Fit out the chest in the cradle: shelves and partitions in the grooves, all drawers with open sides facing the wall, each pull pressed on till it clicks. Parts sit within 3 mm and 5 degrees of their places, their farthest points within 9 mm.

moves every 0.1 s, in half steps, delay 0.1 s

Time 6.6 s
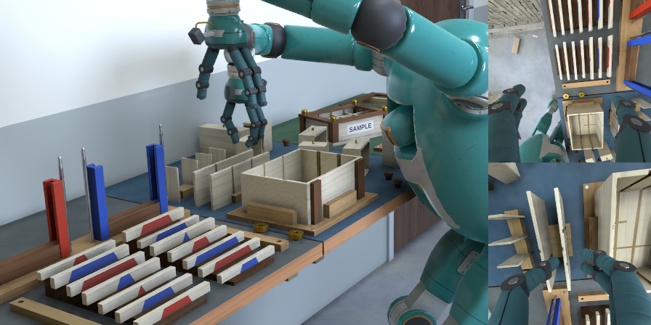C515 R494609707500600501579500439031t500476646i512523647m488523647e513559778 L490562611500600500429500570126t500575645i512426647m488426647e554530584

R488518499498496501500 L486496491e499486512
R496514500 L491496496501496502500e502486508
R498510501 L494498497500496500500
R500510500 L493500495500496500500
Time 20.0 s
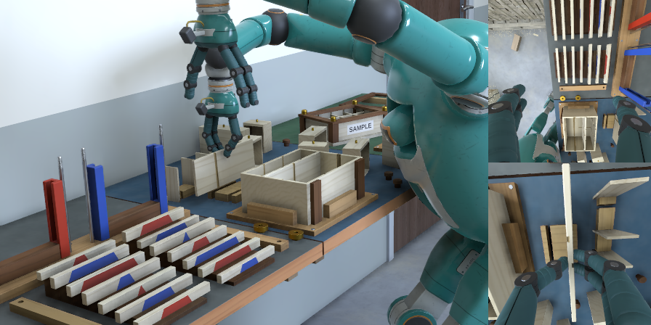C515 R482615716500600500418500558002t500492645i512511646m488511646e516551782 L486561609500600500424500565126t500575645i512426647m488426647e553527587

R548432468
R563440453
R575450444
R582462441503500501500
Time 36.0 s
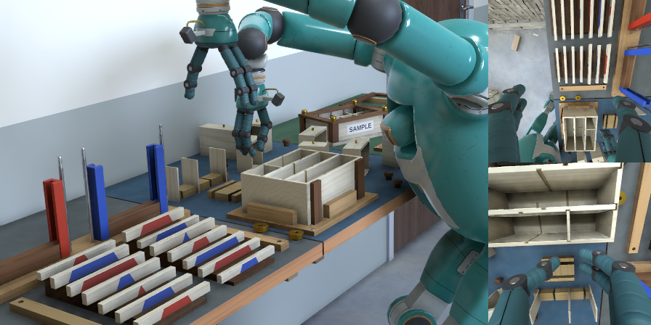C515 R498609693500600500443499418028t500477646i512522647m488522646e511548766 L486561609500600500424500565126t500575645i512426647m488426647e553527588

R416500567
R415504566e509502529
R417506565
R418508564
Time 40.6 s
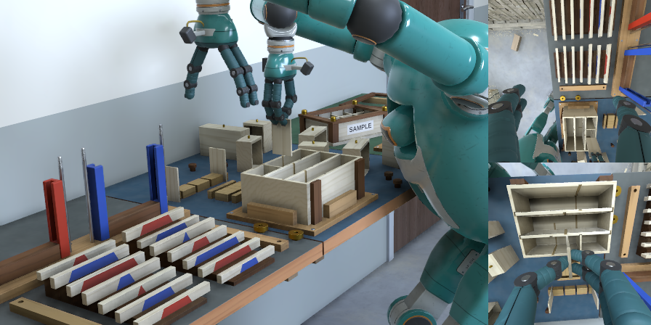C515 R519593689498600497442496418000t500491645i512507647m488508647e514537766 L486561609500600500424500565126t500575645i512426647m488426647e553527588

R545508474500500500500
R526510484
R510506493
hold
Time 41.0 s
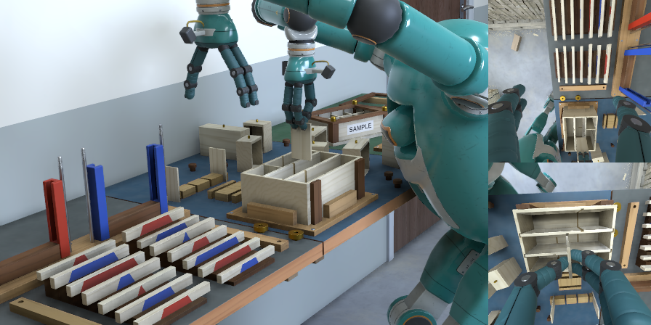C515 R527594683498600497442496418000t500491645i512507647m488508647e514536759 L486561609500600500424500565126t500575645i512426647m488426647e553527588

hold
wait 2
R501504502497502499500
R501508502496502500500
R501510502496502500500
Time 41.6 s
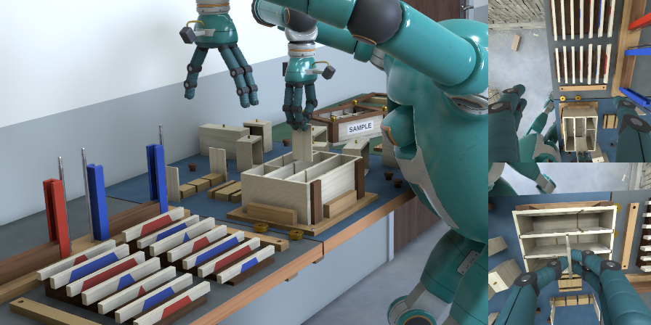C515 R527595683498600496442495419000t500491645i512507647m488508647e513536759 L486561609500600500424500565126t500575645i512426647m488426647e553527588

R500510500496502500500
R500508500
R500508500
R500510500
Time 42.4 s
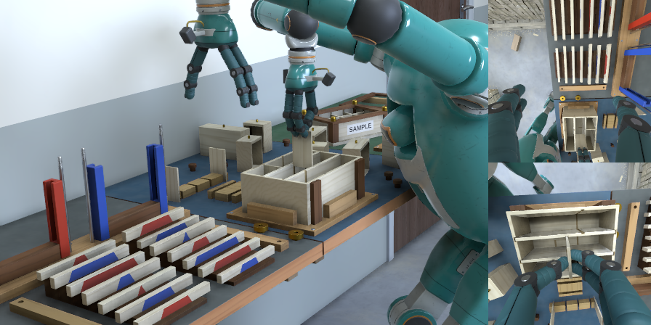C515 R528599684498600493441493419000t500492645i512507647m488508647e513539760 L486561609500600500424500565126t500575645i512426647m488426647e553527588

hold
R500518500
R500538500t500526484i500477487m500479488
R500558500t500528483i500476487m500477488e493522495
R497566499i500476486
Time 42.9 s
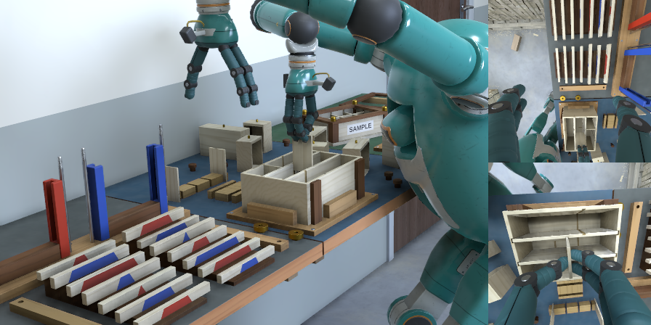C515 R528602684498600493441493419000t500492645i512507647m488508646e512541760 L486561609500600500424500565126t500575645i512426647m488426647e553527588

R500566500m500477488
R500560500
R500544500
R500528500
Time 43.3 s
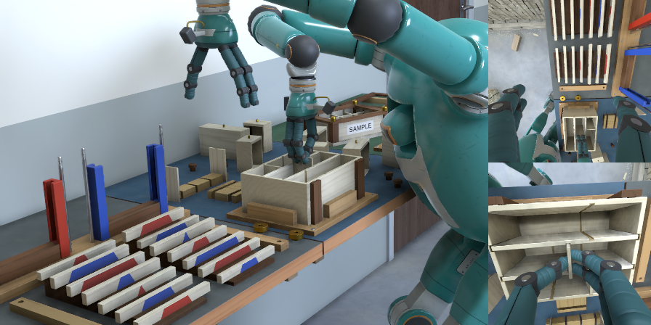C515 R528615684498600493441494419000t500492645i512507646m488507646e510547759 L486561609500600500424500565126t500575645i512426647m488426647e553527587

R500518500
R498514501
hold
hold
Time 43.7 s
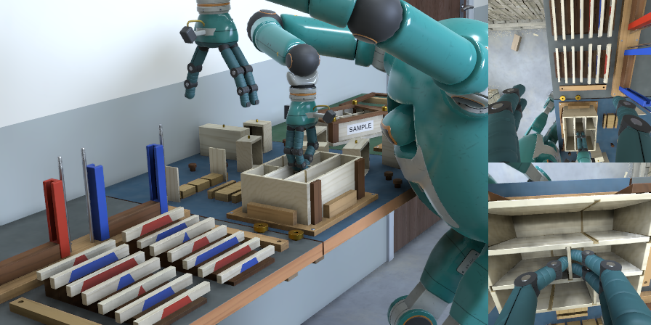C515 R528619684498600493441493419000t500492645i512507646m488507646e510549759 L486561609500600500424500565126t500575645i512426647m488426647e553527587

R498516501
R498518501
R498520501t500528482i500477488
R498522501
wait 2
R498526501
R498528501
R498530501
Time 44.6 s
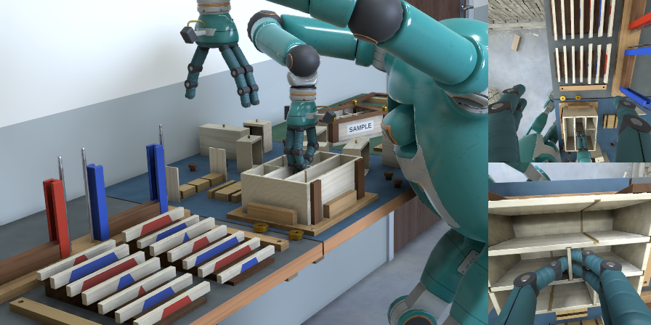C515 R528619683497600492441492419000t500492644i512507646m488507646e510550759 L486561609500600500424500565126t500575645i512426647m488426647e553527587

R498532501
hold
R498532501
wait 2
R498516501t500515493i500488495m500488495
R498504501t500501500i500499500m500499500
R500500500t500499500i500501500m500501500
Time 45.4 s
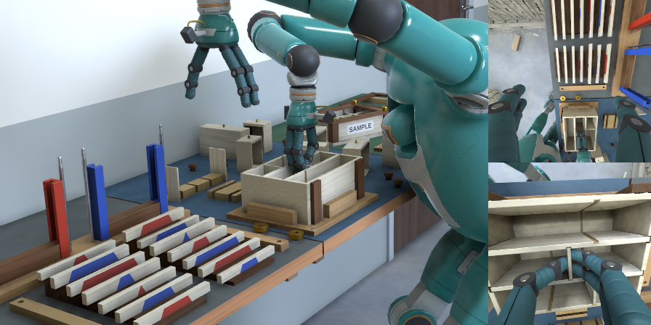C515 R528619683498600493441493419000t500491644i512507646m488508646e510550759 L486561609500600500424500565126t500575645i512426647m488426647e553527587

R501500502t500498500i500502500m500502500
R501498502t500497500i500503500m500503500
R498496501t500492500i500509500m500509500
R499482498t500488500i500513500m500512500
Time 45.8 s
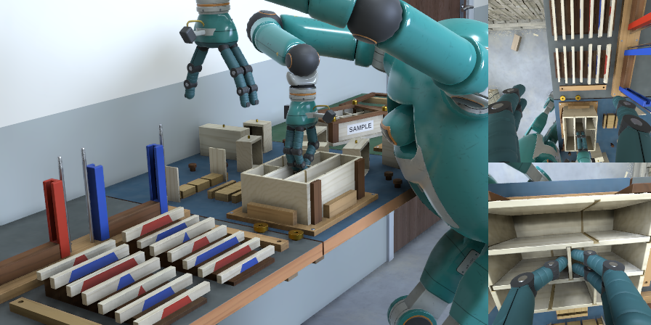C515 R528619684498600493441493419006t500488644i512511646m488511646e510550759 L486561609500600500424500565126t500575645i512426647m488426647e553527587

R500468500t500491500i500510500
R497464504503500501500t500495501
R490468512504500500500
R472476533507500496500e509482525
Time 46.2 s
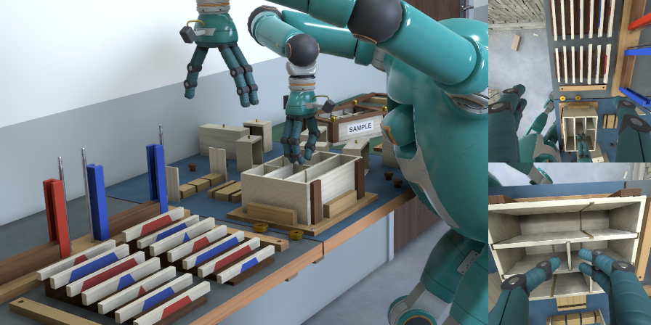C515 R527612684498600494441494419027t500477645i512521646m488522646e510547759 L486561609500600500424500565126t500575645i512426647m488426647e553527587

R454484554509500495500e513488550
R439492573507500496500e518496568
R433494583
R431500587
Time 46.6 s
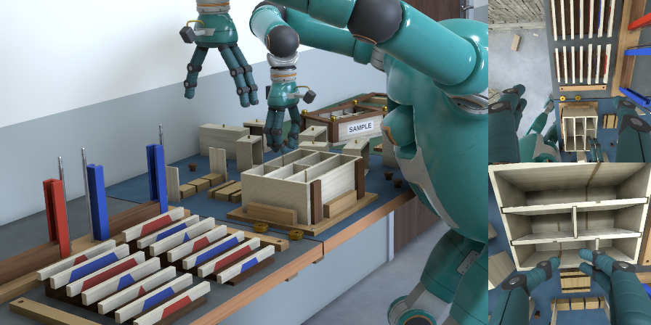C515 R516609697500600499441499419028t500477645i512522646m488522646e513544769 L486561609500600500424500565126t500575645i512426647m488426647e553527587

R430500585
R430502585
R428502586
R428506586500498500500
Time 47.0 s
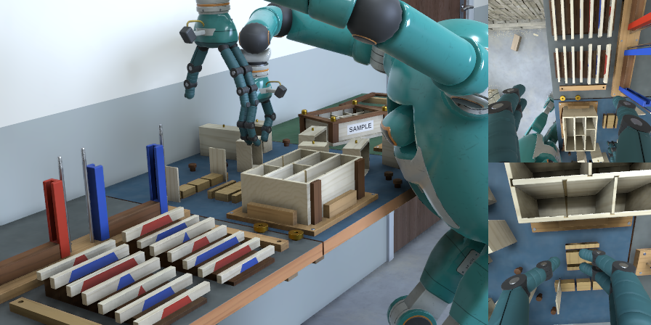C515 R501609715500600499441500419028t500477645i512522646m488522646e519546786 L486561609500600500424500565126t500575645i512426647m488426647e553527587

R430506585e527504542
R431508584e525500534
R432510581
R441514572
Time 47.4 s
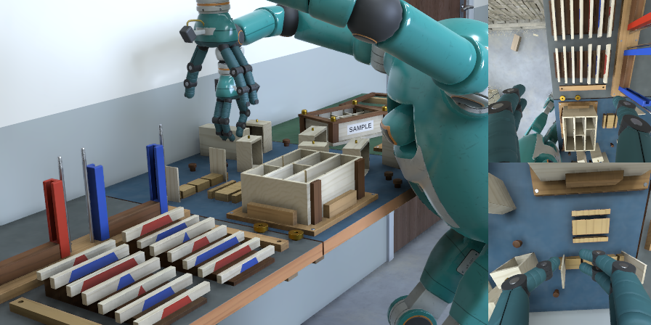C515 R486611733500600499442500419028t500477645i512522646m488522646e525547796 L486561609500600500424500565126t500575645i512426647m488426647e553527587

R450510560
R467514540
R480512522
R491508509
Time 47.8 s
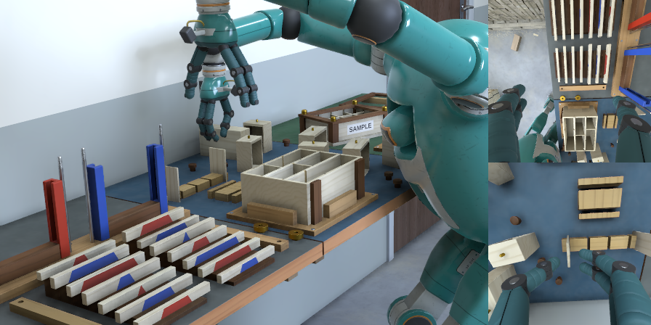C515 R477613745500600499442500419028t500477645i512522646m488522646e527550800 L486561609500600500424500565126t500575645i512426647m488426647e553527588

hold
hold
hold
hold
R500510500t500505500i500496500m500496500
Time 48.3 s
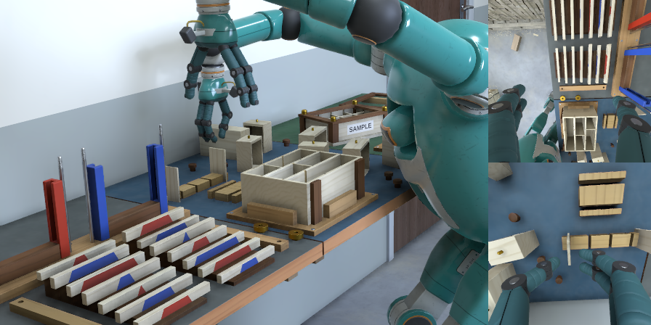C515 R476614745500600500442500419028t500477645i512522646m488522646e527550800 L486561609500600500424500565126t500575645i512426647m488426647e553527588

R501522502
R501534502t500505500i500496500m500496500
R500540500t500505500i500496500m500496500
R500534500t500505500i500496500m500496500
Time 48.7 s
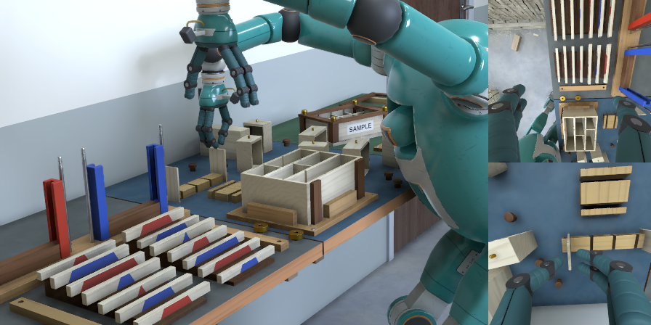C515 R476619746500600500442500419018t500482645i512518646m488518646e527552800 L486561609500600500424500565126t500575645i512426647m488426647e553527588

R500520500t500505500i500496500m500496500
R500510500t500505500i500496500m500496500
Rt500505500i500496500m500496500
Rt500505500i500496500m500496500
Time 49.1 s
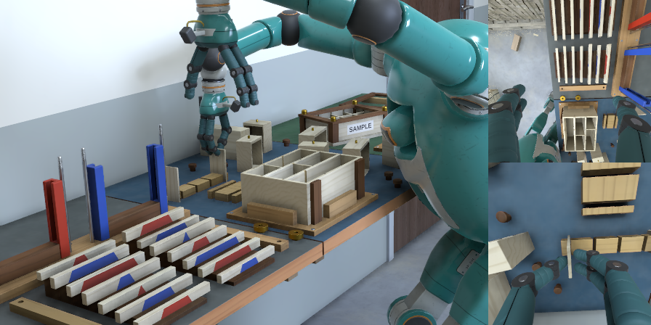C515 R476623746500600500442500419008t500489645i512513646m488513646e527554800 L486561609500600500424500565126t500575645i512426647m488426647e553527588

Rt500505500i500496500m500496500
Rt500501500i500495500m500496500
Rt500504498i500497499m500497499
Rt500512494i500492496m500492496
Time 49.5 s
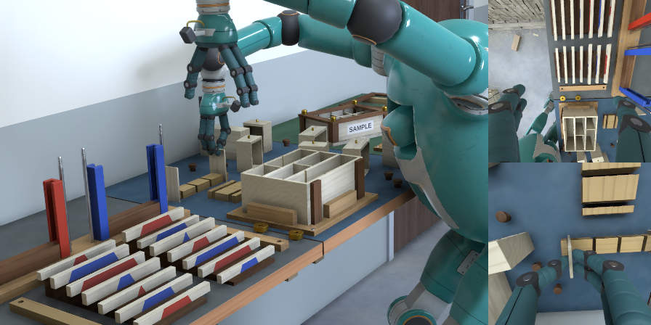C515 R476623746500600500442500419002t500491646i512510647m488511647e527554800 L486561609500600500424500565126t500575645i512426647m488426647e553527588

R500498500t500520489i500487493m500487493
R502484499t500521488i500485493m500486493
R502466499m500485493
R502448499e505476497
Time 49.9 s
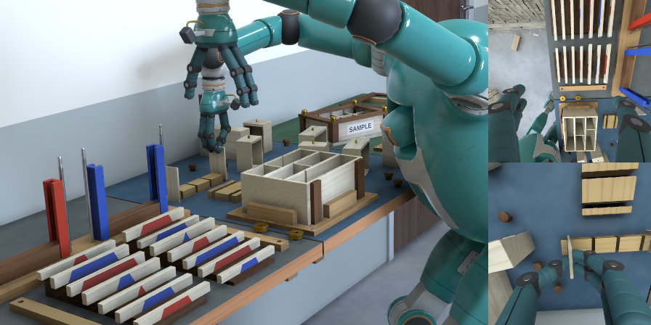C515 R476621745500600500442500419000t500493645i512510646m488510646e527553800 L486561609500600500424500565126t500575645i512426647m488426647e553527588

R506438494t500519489e505470497
R517436477
R532442458500498500500
R546448437
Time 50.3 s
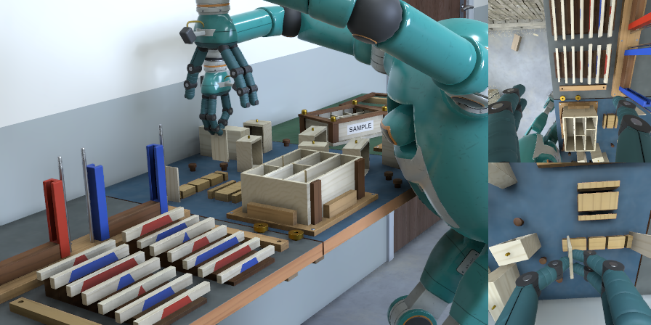C515 R479608742500600500442499419000t500493645i512510646m488510646e528548800 L486561609500600500424500565126t500575645i512426647m488426647e553527587

R554456424
R560466416500500500500
R561472415e479478461
R561478415
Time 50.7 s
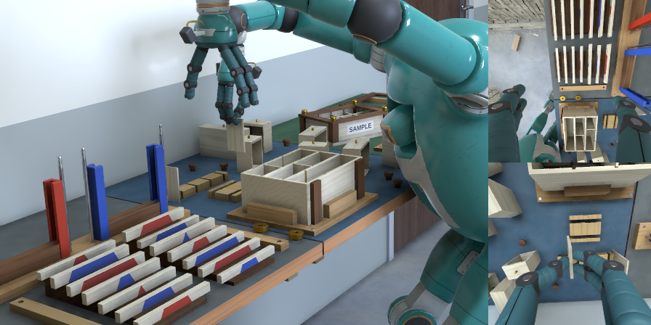C515 R491600726499600499443499418000t500493645i512510646m488510646e525544794 L486561609500600500424500565126t500575645i512426647m488426647e553527588

R561480415498500501500
R562482413
R562484413
R562488413e476480429
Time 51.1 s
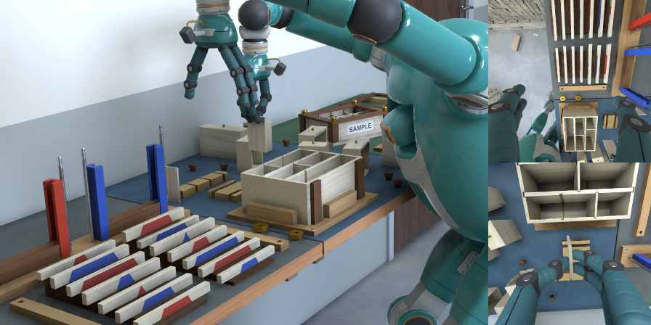C515 R504595707498600499443498418000t500493645i512510646m488510646e520540783 L486561609500600500424500565126t500575645i512426647m488426647e553527588

R563490414497500499500e482476428
R562492413
R562494413
R561496414498500501500
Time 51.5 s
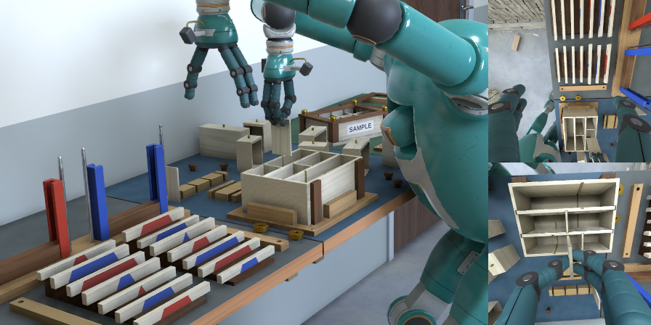C515 R518593689499600498443497418000t500493645i512510646m488510646e515536767 L486561609500600500424500565126t500575645i512426647m488426647e553527588

R560498416
R554502426498500501500
R543506441
R527508461
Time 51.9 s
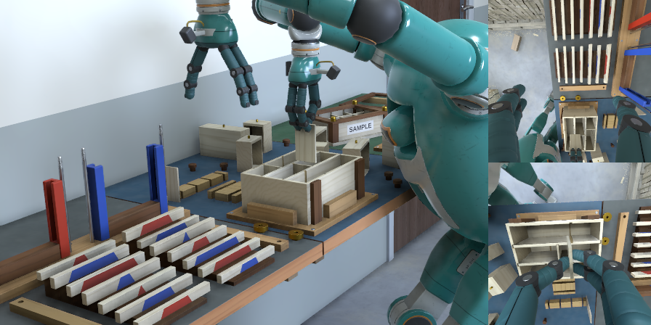C515 R530593672498600497442497418000t500493645i512510646m488510646e514534748 L486561609500600500424500565126t500575645i512426647m488426647e553527588

R516508478e503496476
R506506490
hold
hold
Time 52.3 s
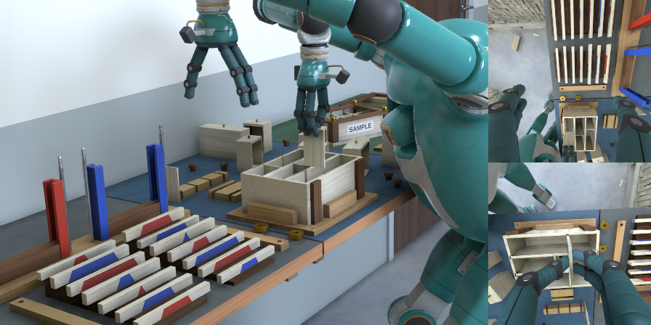C515 R533594667498600497443496418000t500493645i512510646m488510646e514533741 L486561609500600500424500565126t500575645i512426647m488426647e553527588

hold
hold
R501502502498500501500
R502506504497502499500
R502508504496502500500t500519490i500484493
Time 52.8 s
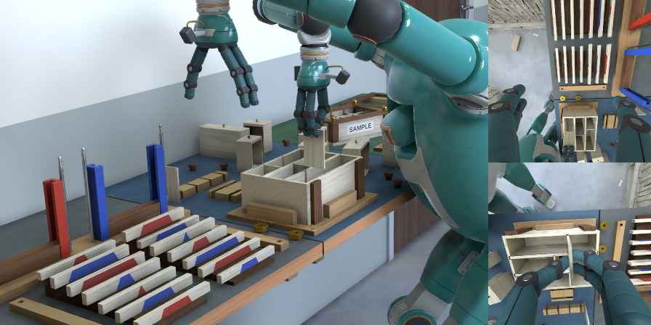C515 R533595668498600496442495418000t500493645i512510646m488510646e514533742 L486561609500600500424500565126t500575645i512426647m488426647e553527587

R502510504
R500510504498500501500
R499508503
R500508500
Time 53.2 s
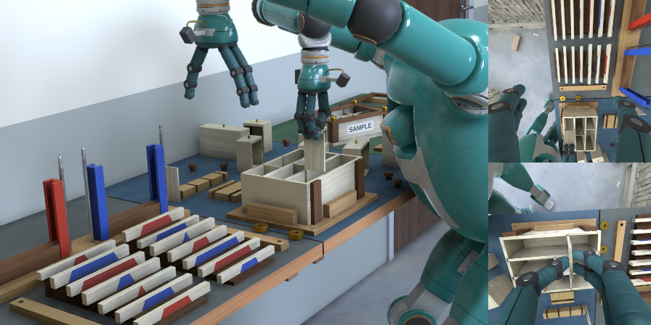C515 R533597668497600494442494419000t500493645i512509646m488510646e514534743 L486561609500600500424500565126t500575645i512426647m488426647e553527588

R500510500
R500512500
R500510500
hold
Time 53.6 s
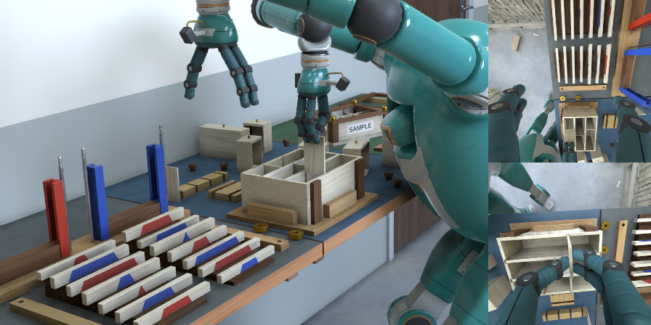C515 R533599668498600494442494419000t500493645i512509646m488510646e513535743 L486561609500600500424500565126t500575645i512426647m488426647e553527588

R500502500
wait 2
R500518500t500522487i500482491m500482492
R500540500t500526483i500478488m500479489
R500558500t500527483i500477488m500478489
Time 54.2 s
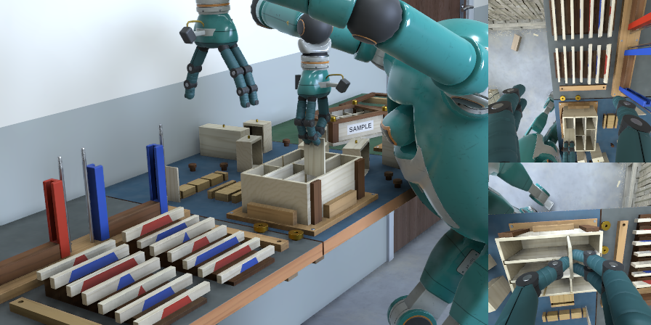C515 R533600668497600494442494419000t500493645i512509646m488510646e513536743 L486561609500600500424500565126t500575645i512426647m488426647e553527588

R497566499
R498566501t500527483e493528495
R500558500
R500542500
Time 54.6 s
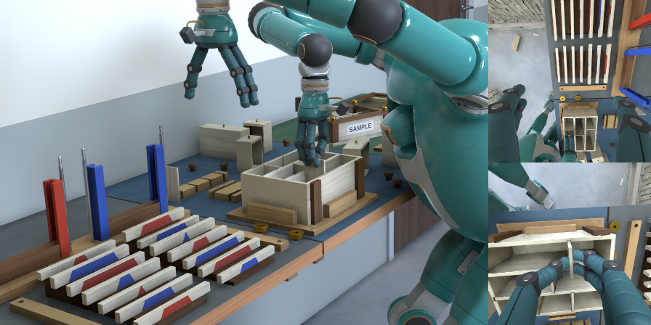C515 R533613668498600494442494419000t500494644i512509646m488510646e511543742 L486561609500600500424500565126t500575645i512426647m488426647e553527587

R500530500
R497518499
R497512499
R498514501
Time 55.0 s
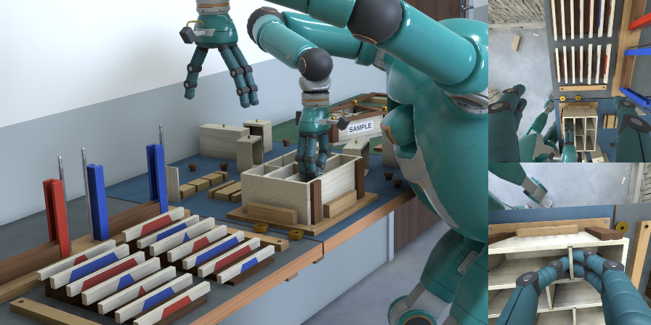C515 R533619668498600494442494419000t500494644i512509646m488510646e510546741 L486561609500600500424500565126t500575645i512426647m488426647e553527587

hold
hold
R498516501t500527482i500478489
R498520501
R498522501
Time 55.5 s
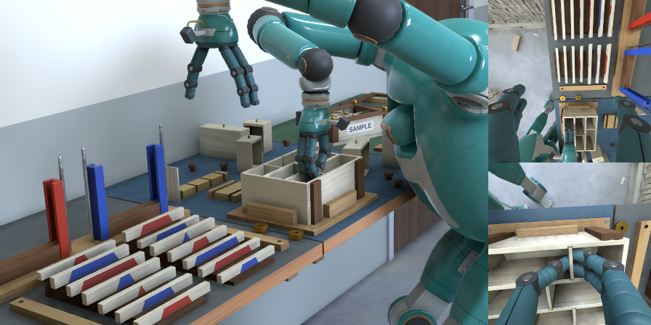C515 R533619668497600494442493419000t500494644i512509646m488510645e510546741 L486561609500600500424500565126t500575645i512426647m488426647e553527587

R497524499
hold
R498524501
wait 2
R498528501
R498532501
R498534501
R498536501
hold
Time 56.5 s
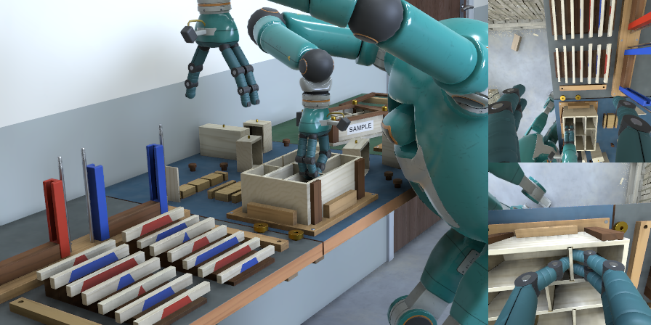C515 R533620668497600493442492419000t500494643i512509645m488509645e510547741 L486561609500600500424500565126t500575645i512426647m488426647e553527587

hold
R498516501t500514493i500489496m500489496
R498500501t500500501i500499500m500499500
R498498501t500498500i500501500m500501500
R500498500t500498500i500502500m500502500
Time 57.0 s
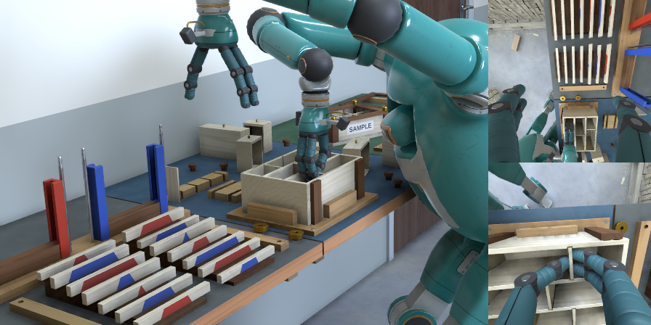C515 R533619668498600494442494419001t500492644i512510646m488510645e510546741 L486561609500600500424500565126t500575645i512426647m488426647e553527587

R500496500t500497499i500503500m500503500
R500494500t500491500i500508500m500508500
R498482501t500488501i500510501m500510501
R498468501i500508501m500507501
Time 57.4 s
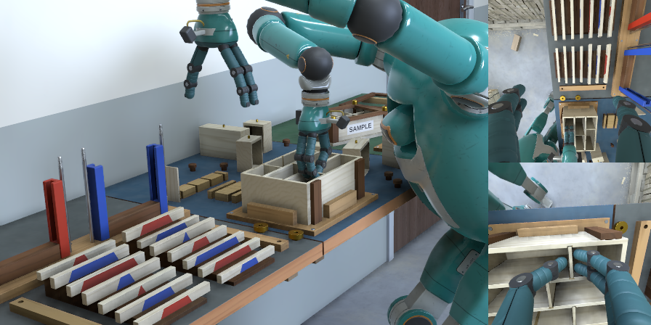C515 R533618668498600494442494419013t500486644i512516646m488516645e510546741 L486561609500600500424500565126t500575645i512426647m488426647e553527587

R496464502502500499500t500494501m500504501
R487468505504500498500
R461476516507500496500
R436484529507500496500e499496532
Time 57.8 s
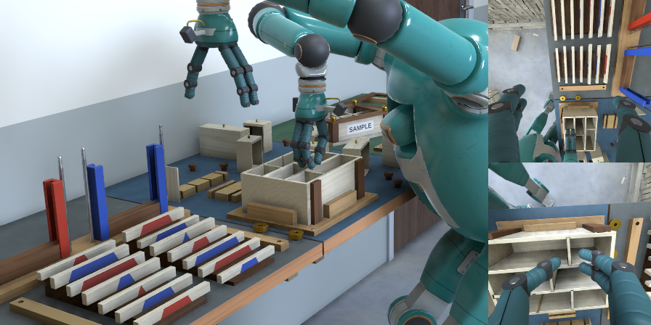C515 R531611669498600496442496419026t500478645i512521646m488521647e511543742 L486561609500600500424500565126t500575645i512426647m488426647e553527587

R415492541505500497500e498502547
R405496546504498498500e498506551
R399498549t500499500e499510550
R398498547500498500500e502508546
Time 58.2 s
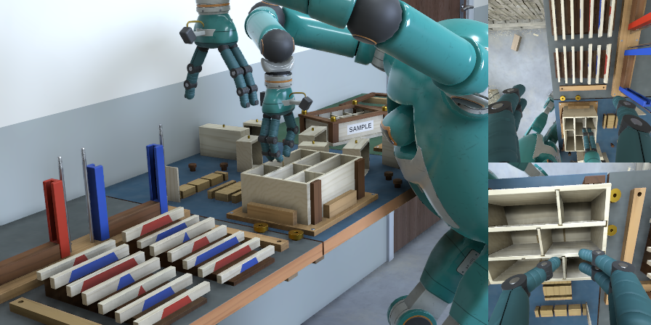C515 R512609678500600500442500418027t500478645i512521646m488521647e511543751 L486561609500600500424500565126t500575645i512426647m488426647e553527587

R400502546
R400502546501498502500
R401504548
R398504547500498500500
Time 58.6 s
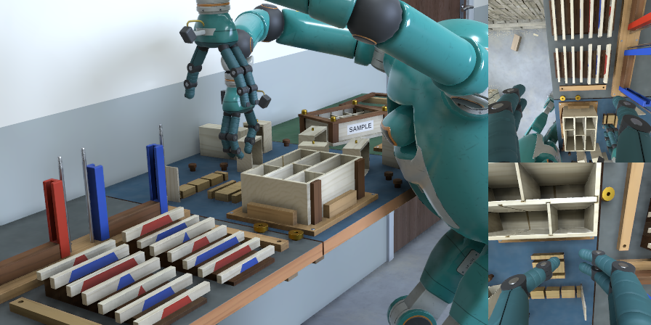C515 R491610688500600500443500418027t500477645i512521646m488521647e511546760 L486561609500600500424500565126t500575645i512426647m488426647e553527588

R398506547500498500500
R400506546
R402508545499498503500e496508488
R404510544
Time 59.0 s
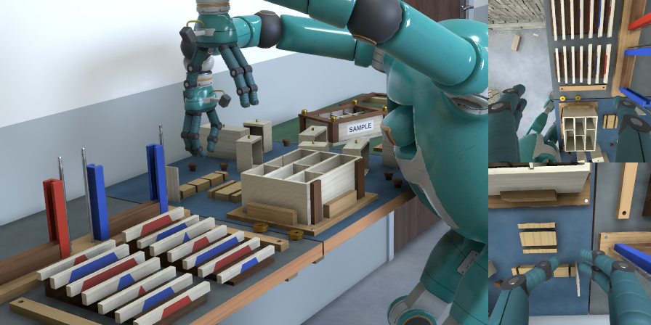C515 R469611699501600500444500417027t500477645i512521646m488521647e510550761 L486561609500600500424500565126t500575645i512426647m488426647e553527588

R414512539501498502500
R431516532500498500500
R452512521
R473510512
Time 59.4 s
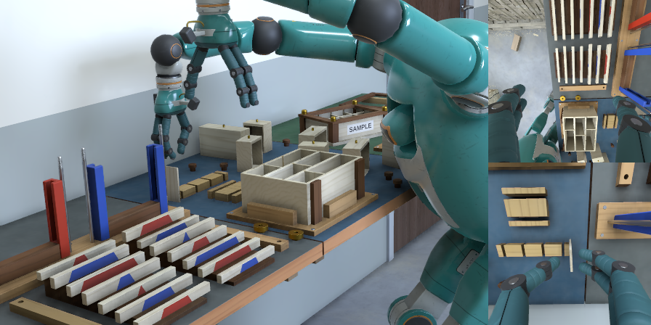C515 R452613706501600499445500416027t500477645i512521646m488521647e509553756 L486561609500600500424500565126t500575645i512426647m488426647e553527587

R489508506
hold
R500500500
hold
hold
